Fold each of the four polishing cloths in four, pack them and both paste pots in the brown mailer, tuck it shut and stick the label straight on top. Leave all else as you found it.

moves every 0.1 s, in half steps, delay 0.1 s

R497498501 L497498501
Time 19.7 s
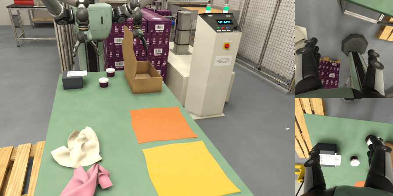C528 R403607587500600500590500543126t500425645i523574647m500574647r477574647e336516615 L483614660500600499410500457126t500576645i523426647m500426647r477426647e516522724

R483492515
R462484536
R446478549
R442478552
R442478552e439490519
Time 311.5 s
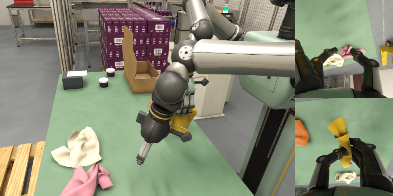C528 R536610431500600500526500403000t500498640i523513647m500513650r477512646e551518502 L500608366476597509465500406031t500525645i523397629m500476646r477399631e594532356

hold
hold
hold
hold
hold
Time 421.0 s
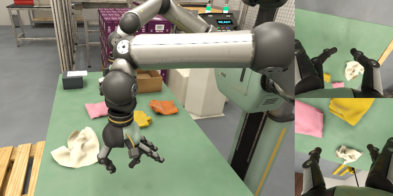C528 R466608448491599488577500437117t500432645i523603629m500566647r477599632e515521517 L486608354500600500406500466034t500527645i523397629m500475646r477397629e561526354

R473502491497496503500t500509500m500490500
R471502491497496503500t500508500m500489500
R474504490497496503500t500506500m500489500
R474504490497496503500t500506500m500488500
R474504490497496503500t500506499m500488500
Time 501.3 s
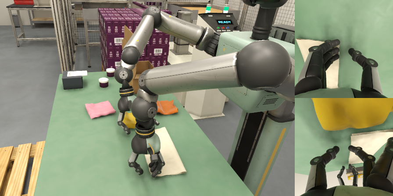C528 R488637432519592466596489525023t500479645i523602629m500519646r477602629e507538520 L502637379506600494402504479023t500521645i523481647m500481646r477481646e558534351

R493460495507514505500 L494482498
R499448491510522506500 L496478494503498503500
R501442487512530507500 L496470494
R506450485513532505500 L497468492503500503500
R512460486513534501500 L497468492505500504500
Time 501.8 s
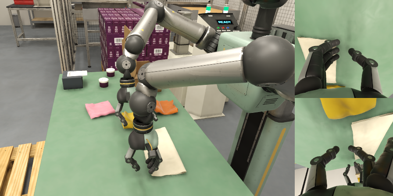C528 R487625430508595471600493506022t500479645i523602629m500519646r477602629e510531518 L500632378503600496402502478023t500521645i523481647m500481646r477481646e560532350

R517466483511536500500 L499468491506500502500
R522470483511534500500e512478470 L500468489505500504500
R526474484511534500500e513478467 L503468488505498504500
R530476484510534502500 L507470488506498502500
R531478482510534502500 L509470488
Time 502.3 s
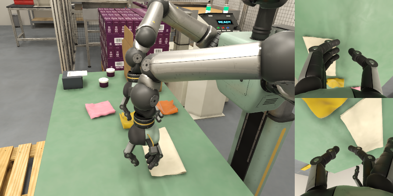C528 R492617426500598480596495472022t500479645i523602629m500519646r477602629e513525510 L500623375500600501403500477023t500521645i523481647m500481646r477481646e566529347

R531482482509534499500 L509472488504498501500
R530486484509534499500 L510472487506498502500
R531488482511536500500 L513474484506500500500
R530492484509536499500 L515474484504500500500
R529494486506534496500 L515476484504498501500
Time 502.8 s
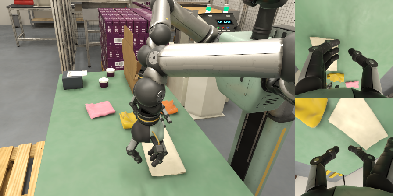C528 R499613421494599490581499442022t500479645i523602629m500519646r477602629e516522500 L502616371499600506403500477023t500521645i523481647m500481646r477481646e572527342

R529494488504534495500 L517476485504498501500
R529496488504536495500 L519478484504498500500
R529496486502536494500e506502470 L519478484
R529496486502534494500 L519482484504500501500
R531496487502536494500 L522482483504500501500e527494487
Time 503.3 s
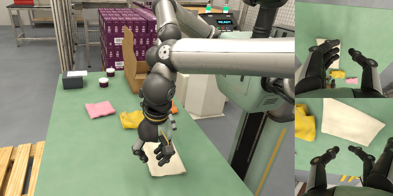C528 R507612416496600496558499418022t500479645i523602629m500519646r477602629e518522492 L507610366498600509403500475023t500521645i523481647m500481646r477481646e579525338

R533498487502536494500e510500474 L523482481504498501500e526488493
R533496487504534495500e517490474 L521482485504498501500e525490493
R532496489503534497500e512496477 L523484486
R527498491501528496500e503506482 L520488487503500499500
R517498494501520496500 L514492493503500499500
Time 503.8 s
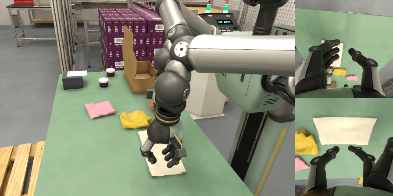C528 R515612412499600499528500404022t500479645i523602629m500519646r477602629e521521486 L513606360497599513403500474023t500521645i523481647m500481646r477481646e587523334

R509500499501510498500 L507494499
hold
hold
hold
hold
hold
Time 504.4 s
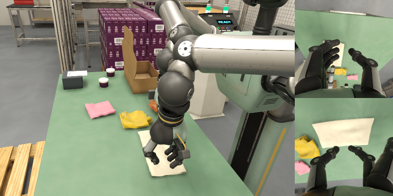C528 R517612412500600500521500402022t500479645i523602629m500519646r477602629e521522484 L514606359497599514403500475023t500521645i523481647m500481646r477481646e589523333

hold
R500498504 L500498504
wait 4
Rt500492503i500496503m500508503r500496503
Rt500475506i500487510m500525505r500487510
Rt500459504i500478515m500543503r500478515
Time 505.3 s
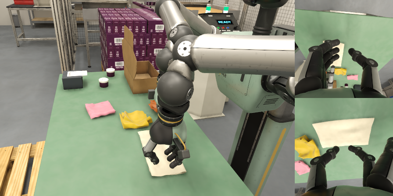C528 R517612412500600500521500402030t500476646i523600631m500523648r477600630e521522485 L514606360497599514403501475023t500521645i523481647m500481646r477481646e589523333

Rt500454498i500476514m500545498r500476514
Rt500467495
Rt500479494m500517495
Rt500488496
Rt500493498m500503499
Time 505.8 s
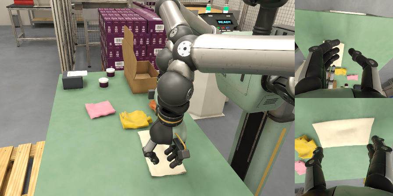C528 R517612412500600500522500402126t500429646i523575646m500572647r477575646e521522485 L514606360497599514403501475023t500521645i523481647m500481646r477481646e589523333

Rt500499499i500497500m500499500r500497501
R501504503t500505500i500494500m500495500r500493501
R501510503t500509500i500492500m500491500r500490501
R502516501t500510500i500490500m500490500r500489500
R502522501t500509500i500490500m500490500r500490500
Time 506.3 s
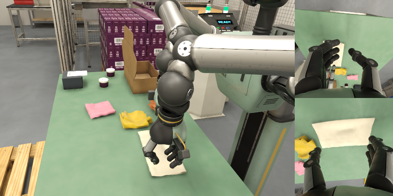C528 R516613412500600500521500402118t500431646i523567647m500567647r477566647e520523484 L514606360497599514403500474023t500521645i523481647m500481646r477481646e589523333

R502524501t500508499i500489499m500490499r500490499
R502524501t500507499i500489500m500489500r500490500
R500524500t500506499i500489500m500489500r500489500
R501524503t500507499i500489500m500489500r500489500
R501524503t500508500i500490500m500489500r500490500
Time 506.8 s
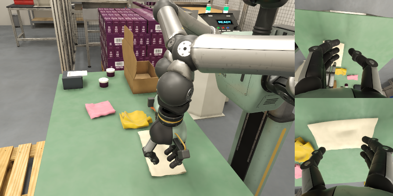C528 R516620411500600500522500402093t500441645i523552647m500552647r477552647e519527483 L514606360497599514403501474023t500521645i523481647m500481646r477481646e589523333

R501522503t500509500i500495500m500495500r500496500
R502524501t500509500i500496500m500496500r500496500
R502524501t500509500
R501524503t500504500i500495500m500495500r500495500
R501524503t500499500i500499500m500499500r500499500
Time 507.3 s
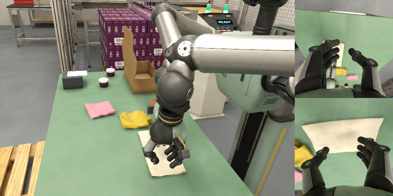C528 R516627411500600500522500402073t500452645i523542646m500543647r477543647e517531482 L514606360497599514403501475023t500521645i523481647m500481646r477481646e589523333

R503524503t500501500e499512493
R501524503t500502500i500501500m500500499r500500499e499510493
R501524503t500512499i500495500m500495500r500494500
R501524503t500501500i500501500m500501500r500501500
R502524501t500502500i500500501m500501500r500501500
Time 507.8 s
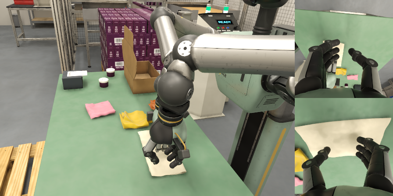C528 R516634411500600500522500402066t500456645i523540647m500540646r477540646e516534480 L514606360497599514403500475023t500521645i523481647m500481646r477481646e589523333

R504524501t500498500i500503500m500503500r500503500
R503518503
R501512503r500501500
hold
R501500503
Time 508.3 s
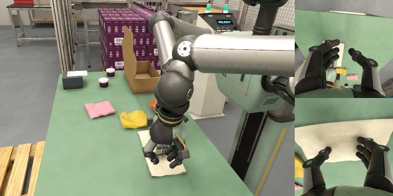C528 R516640411500600500522500402066t500457645i523542647m500541646r477541647e515538479 L514606360497599514403501474023t500521645i523481647m500481646r477481646e589523333

hold
hold
R501500503
R501504503
R501506503
R501504503
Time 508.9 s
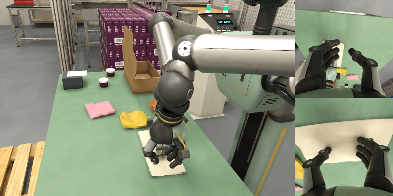C528 R516641411500600500522500402067t500457645i523542647m500541646r477541646e515539479 L514606360497599514403500474023t500521645i523481647m500481646r477481646e589523333

R501504503
R503504503
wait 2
R501502503t500502500i500498500m500498500r500498500
Rt500505500i500495500m500495500r500495500
hold
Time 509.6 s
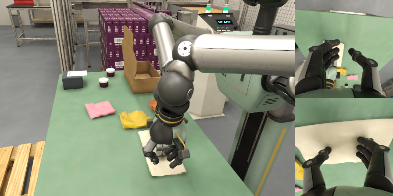C528 R516641411500600500522500402067t500457645i523542647m500541646r477541646e515539479 L514606360497599514403501474023t500521645i523481647m500481646r477481646e589523333

Rt500505500i500495500m500495500r500495500
Rt500505500i500495500m500495500r500495500
Rt500505500i500495500m500495500r500495500
Rt500505500i500495500m500495500r500495500
Rt500505500i500495500m500495500r500495500
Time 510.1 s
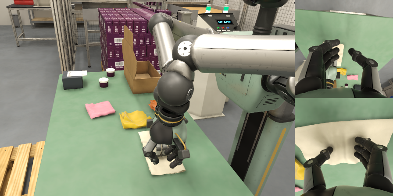C528 R516641411500600500522500402054t500462645i523535647m500534646r477534646e515539479 L514606360497599514403500474023t500521645i523481647m500481646r477481646e589523333

Rt500505500i500495500m500495500r500495500
Rt500505500i500495500m500495500r500495500
Rt500505500i500495500m500495500r500495500
Rt500505500i500495500m500495500r500495500
Rt500505500i500495500m500495500r500495500
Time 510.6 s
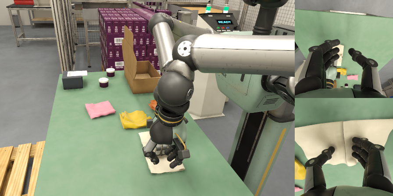C528 R516641411500600500522500402044t500467645i523529647m500528646r477528647e515539479 L514606360497599514403501475023t500521645i523481647m500481646r477481646e589523333

Rt500505500i500495500m500495500r500495500
Rt500505500i500495500m500495500r500495500
Rt500505500i500495500m500495500r500495500
Rt500505500i500495500m500496500r500495500
Rt500505500i500495500m500496500r500495500
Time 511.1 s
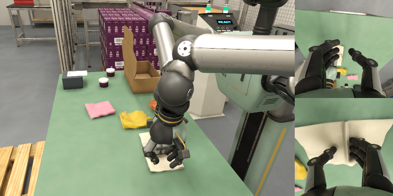C528 R516641411500600500522500402030t500473645i523521646m500521646r477521646e515539479 L514606360497599514403500475023t500521645i523481647m500481646r477481646e589523333

Rt500505500i500495500m500496500r500495500
Rt500505500i500495500m500496500r500495500
Rt500505500i500495500m500496500r500495500
Rt500504500i500495500m500496500r500495500
Rt500504500i500495500m500496500r500495500
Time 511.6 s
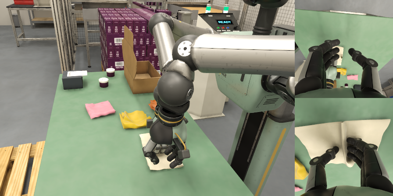C528 R516641411500600500522500402018t500479645i523515646m500515646r477514646e515539479 L514606360497599514403500474023t500521645i523481647m500481646r477481646e589523333

Rt500504500i500495500m500496500r500495500
Rt500504500i500495500m500496500r500495500
Rt500504500i500495500m500496500r500495500
Rt500504500i500495500m500495500r500495500
Rt500505500i500495500m500495500r500495500
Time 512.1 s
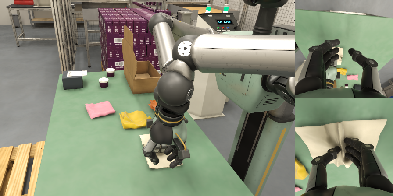C528 R516641411500600500522500402011t500483645i523509647m500511647r477508647e515539479 L514606360497599514403500474023t500521645i523481647m500481646r477481646e589523333

Rt500505500i500495500m500494500r500495500
Rt500505500i500494500m500494500r500494500
Rt500503500m500494500
Rt500506498i500497498m500495498r500496498
Rt500517492i500491495m500489495r500491495
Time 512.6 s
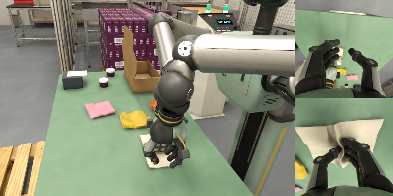C528 R516641411500600500522500402005t500485646i523503647m500507648r477502648e515539479 L514606360497599514403500474023t500521645i523481647m500481646r477481646e589523333

Rt500527486i500487493m500484492r500486493
Rt500529483i500486493m500482491r500486492
Rt500527484r500489494
Rt500525485i500494497
hold
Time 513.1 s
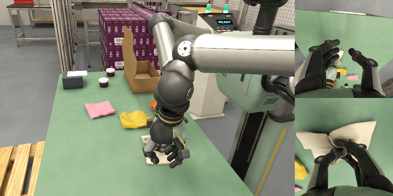C528 R516641411500600500522500402001t500490644i523490641m500509648r477492642e515539479 L514606360497599513403500475023t500521645i523481647m500481646r477481646e589523333

Ri500498499
Rr500496498
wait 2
R503496503
R503488503
R501476503
R501466503
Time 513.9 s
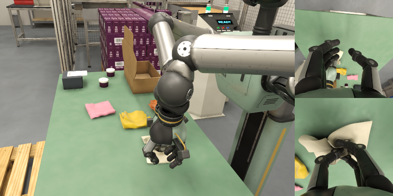C528 R516639411500600500522500402001t500492643i523489640m500510648r477491642e515538480 L513606360497599514403501474023t500521645i523481647m500481646r477481646e589523333

R501462503500498500500
R501464503t500522487
R501470503
R502478501r500496498
R502488501
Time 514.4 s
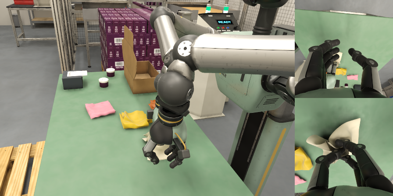C528 R516631411500600500523500403000t500495642i523488640m500512649r477490641e516534481 L514606360497599514403500474023t500521645i523481647m500481646r477481646e589523333

Rm500476490e505494498
hold
hold
hold
Rm500475489
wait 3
R501486503
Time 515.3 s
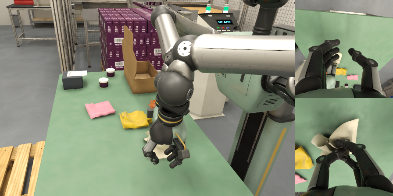C528 R516630411500600500522500403000t500496642i523488640m500513649r477488641e517532481 L514606360497599514403501475023t500521645i523481647m500481646r477481646e589523334

R501472503
R501456503
R501444503
R500440504
R502440505
